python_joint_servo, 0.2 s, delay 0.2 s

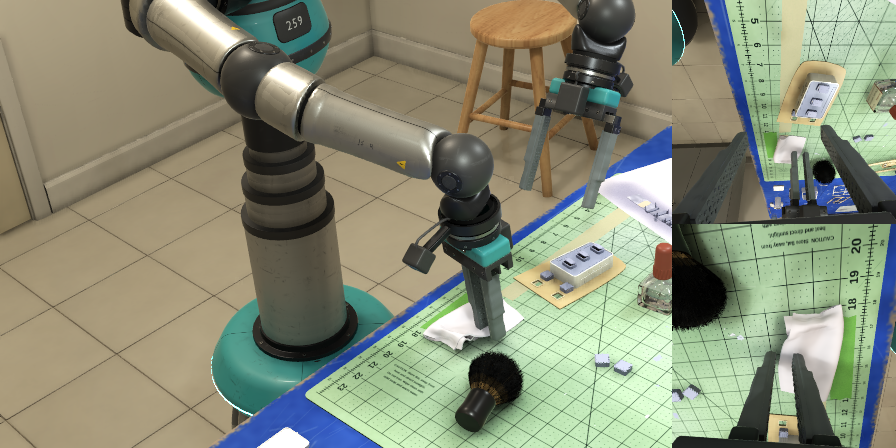R joints 86 18 -105 37 106 -73 -61, 571 -157 783, 4 12 -99, -98 20 -2, 18. L joints 79 29 -78 68 101 -72 -50, 526 40 858, 5 -50 -86, 100 10 0, 80. Torso joints 152. Camera 1227 -923 1571, -65 54 -53, 69 72 -10
right.servo_j([1.495, 0.310, -1.828, 0.652, 1.852, -1.268, -1.066])
right.gripper.move(0.018)
left.servo_j([1.379, 0.511, -1.362, 1.191, 1.770, -1.251, -0.871])
left.gripper.move(0.080)
torso.move(0.152)

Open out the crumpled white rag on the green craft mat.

right.servo_j([1.478, 0.306, -1.825, 0.645, 1.845, -1.249, -1.068])
left.servo_j([1.379, 0.510, -1.362, 1.189, 1.770, -1.251, -0.872])
